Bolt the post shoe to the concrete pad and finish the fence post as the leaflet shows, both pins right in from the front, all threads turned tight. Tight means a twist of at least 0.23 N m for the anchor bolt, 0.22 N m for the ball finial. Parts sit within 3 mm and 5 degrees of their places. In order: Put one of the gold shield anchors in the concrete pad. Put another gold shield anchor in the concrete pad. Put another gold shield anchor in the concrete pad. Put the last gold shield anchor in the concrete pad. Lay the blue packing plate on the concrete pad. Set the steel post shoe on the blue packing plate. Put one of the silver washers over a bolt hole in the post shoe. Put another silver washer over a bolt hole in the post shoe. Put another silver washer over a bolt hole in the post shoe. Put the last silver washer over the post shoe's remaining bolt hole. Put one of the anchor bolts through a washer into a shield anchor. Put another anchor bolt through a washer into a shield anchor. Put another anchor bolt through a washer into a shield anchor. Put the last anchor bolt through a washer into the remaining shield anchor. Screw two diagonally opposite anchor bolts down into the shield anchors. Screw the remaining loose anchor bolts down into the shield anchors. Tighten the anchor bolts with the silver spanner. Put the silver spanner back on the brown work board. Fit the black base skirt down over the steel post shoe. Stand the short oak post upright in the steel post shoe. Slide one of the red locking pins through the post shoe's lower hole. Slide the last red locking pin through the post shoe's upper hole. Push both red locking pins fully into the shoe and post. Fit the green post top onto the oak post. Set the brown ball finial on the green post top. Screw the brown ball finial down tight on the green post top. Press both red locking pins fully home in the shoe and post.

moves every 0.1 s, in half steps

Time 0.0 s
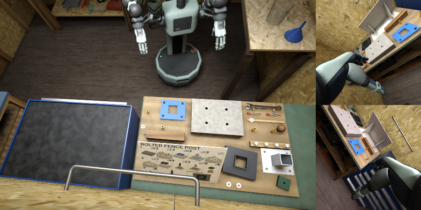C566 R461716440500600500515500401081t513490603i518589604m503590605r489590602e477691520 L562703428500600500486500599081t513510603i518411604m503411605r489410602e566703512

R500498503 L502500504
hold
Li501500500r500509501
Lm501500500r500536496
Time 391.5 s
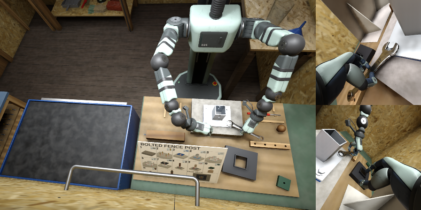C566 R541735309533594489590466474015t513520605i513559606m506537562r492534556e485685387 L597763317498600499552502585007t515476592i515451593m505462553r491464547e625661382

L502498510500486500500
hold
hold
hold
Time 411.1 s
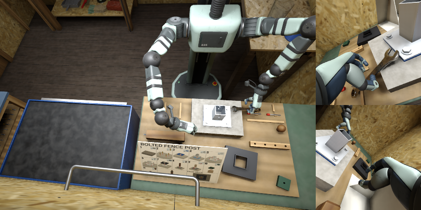C566 R521735312533594489590466474015t513520605i513559606m506537562r492534556e475685391 L609763352464593501491496599019t513483591i514438591m505463562r491466555e647654397

L503522500
L502518501502498501500
L500514503
L500512503500500500500
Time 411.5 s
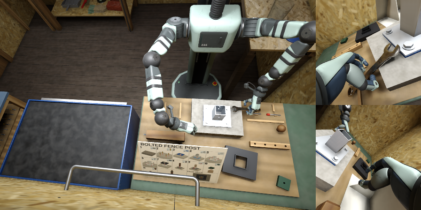C566 R521735312533594489590466474015t513520605i513559606m506537562r492534556e475685391 L609768351463593502490493599019t513483591i514438591m505463562r491466555e647658394

L500506503
L500502503
hold
Lt501498500i500502500
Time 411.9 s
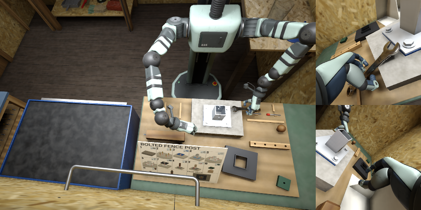C566 R521735312533594489590466474015t513520605i513559606m506537562r492534556e475685392 L609769351463593503490493599019t513482591i514438591m505463562r491466555e647659393

Lt501495499i500505500
hold
Lt501497500i501505500
Lt500498500i500505500
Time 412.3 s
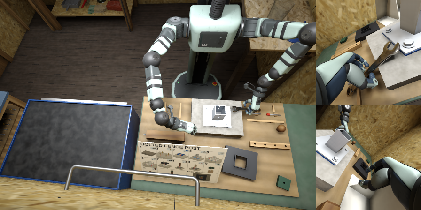C566 R521735312533594489590466474015t513520605i513559606m506537562r492534556e475685392 L609769351463593503490493599011t514478590i514444591m505464562r491466555e647659393

Li500505500
Lt500498500i500505500
Lt500497500i500500501
Lt500497500i500499500
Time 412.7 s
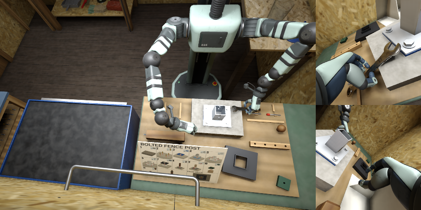C566 R521735312533594489590466474015t513520605i513559606m506537562r492534556e475685391 L609769351463593503490493599007t514475590i515448592m505464562r491466555e647659393

Lt500497500
Lt500497500
Lt500497500
Lt500497500
Lt500500499i500502499
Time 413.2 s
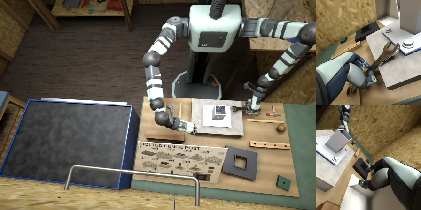C566 R521735312533594489590466474015t513520605i513559606m506537562r492534556e475685391 L609769352463593503490493599004t514472591i515447592m505463562r491466555e647659393

Lt501498498i501504498m500500499r500500499
Li501504498m500500497r500500497
L499498502t501497498i501504499
L499492502t500497499i500503500m500500497r500500498
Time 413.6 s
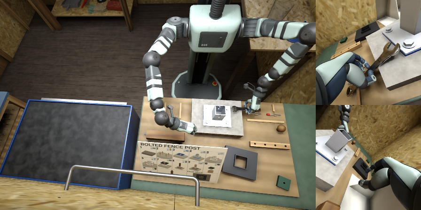C566 R521735312533594489590466474015t513520605i513559606m506537562r492534556e475685391 L609769351463593503490493599000t515470589i516451590m506463559r491466553e647659393

L499488502t499502502i499499502m500500503r500500503
L500486503t499499502i499501502r500500503
L500486503t499497501i500503501
L500490503t500496500i501505500
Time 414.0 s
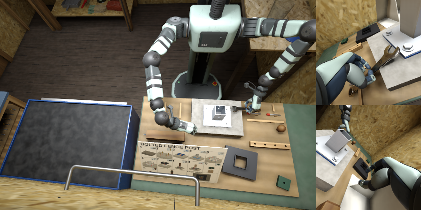C566 R521735312533594489590466474015t513520605i513559606m506537562r492534556e475685391 L609766351463593502490494599000t514468590i515453592m506464562r491466555e647656395

Lt501496500i501505500
Lt500496500i500504500
Lt500502500i499498500
Lt500506500i499494500
Lt500509501i499491499
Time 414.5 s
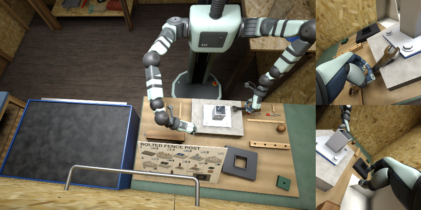C566 R521735312533594489590466474015t513520605i513559606m506537562r492534556e475685391 L609766351463593503490493599000t514468590i515453592m506463562r491466555e647656395

Lt500511500i499489500
Lt500511501i499489500
Lt499509500i499491500
hold
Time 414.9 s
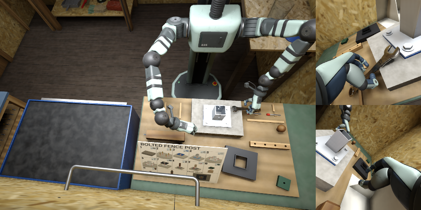C566 R521735312533594489590466474015t513520605i513559606m506537562r492534556e475685391 L609766351463593503490493599014t514480591i514442592m506463562r491466555e647656395

hold
hold
L500488503
L500476503
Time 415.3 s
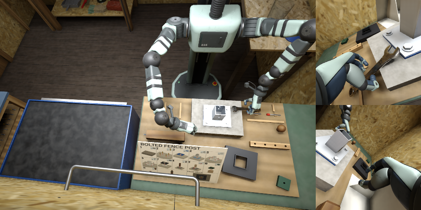C566 R521735312533594489590466474015t513520605i513559606m506537562r492534556e475685391 L609765351463593503490493599020t513483591i514438592m506463562r491466555e647655396

L500478503
hold
hold
L500500500
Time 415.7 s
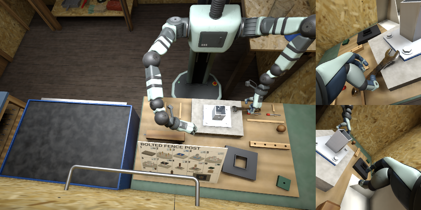C566 R521735312533594489590466474015t513520605i513559606m506537562r492534556e475685391 L609762352463593503490493599020t513483591i514438592m506463562r491466555e646653397

hold
hold
L499510502498502499500
L499522502497502497500
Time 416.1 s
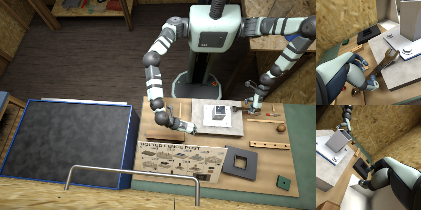C566 R521735312533594489590466474015t513520605i513559606m506537562r492534556e475685391 L609763351464593503491494599020t513483591i514438592m506463562r491466555e646654396

L500522500
L502518501
L500516503
L500514503
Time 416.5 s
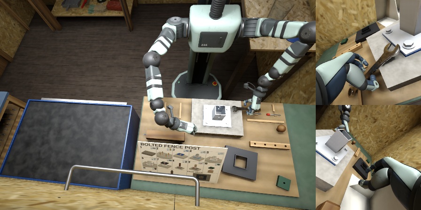C566 R521735312533594489590466474015t513520605i513559606m506537562r492534556e475685391 L609768351465593502491495599020t513483591i514438592m506463562r491466555e647658393

L500508503
hold
hold
Lt501498500i500502500
Lt501494500i500505500
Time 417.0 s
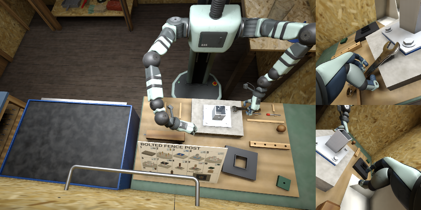C566 R521735312533594489590466474015t513520605i513559606m506537562r492534556e475685392 L609769351464593502491495599018t514482591i514439592m506463562r491466555e647659393

Lt501495499
Li501505500
Li501505500
Lt500499500i501505500
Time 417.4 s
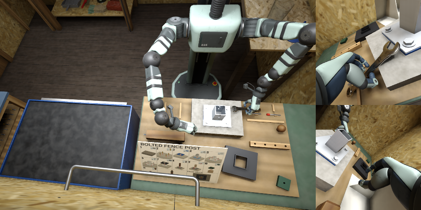C566 R521735312533594489590466474015t513520605i513559606m506537562r492534556e475685392 L609769351464593502491495599010t514478590i515446592m506463562r491466555e647659393

Lt500498500i500505500
Lt500497500i500505500
Lt500496500i500500499
Li500499499
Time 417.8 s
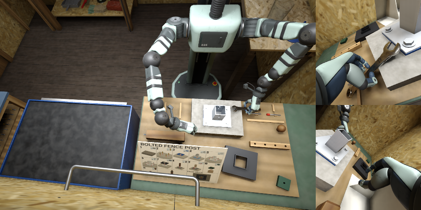C566 R521735312533594489590466474015t513520605i513559606m506537562r492534556e475685391 L609769351464593502491495599006t514475591i515448592m506463562r491466555e647659393

Lt500500499i500503499
Lt500498498i501506498m500500498r500500498
Lt501496498i502509497m500500497
Li501507497r500500497
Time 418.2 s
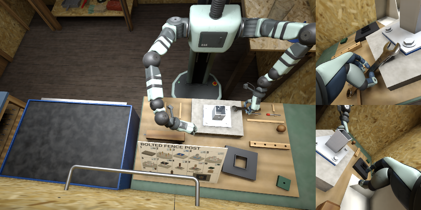C566 R521735312533594489590466474015t513520605i513559606m506537562r492534556e475685391 L610769351464593502491495599006t515476591i516450592m506463560r491466554e647659393

Lt500494497i501507497m500500497
L499494502r500500498
L499488502m500500497r500500498
L499484502
